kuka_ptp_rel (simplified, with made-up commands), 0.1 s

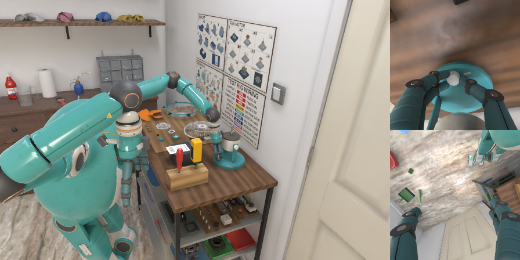R joints 6 113 45 109 126 -113 -51, 298 -380 380, 2 0 -100, 0 100 0, 126, tips 0 -75 146, 12 74 147, -12 74 147. L joints 100 74 -103 96 -88 56 141, 534 326 49, 18 1 -98, -13 99 -2, 16, tips 0 16 146, 12 -17 146, -12 -18 146. Torso joints 463. Base. Camera 486 -944 821, -6 89 -44, 100 8 3

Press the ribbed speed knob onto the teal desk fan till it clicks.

L: GRIP(0.9)
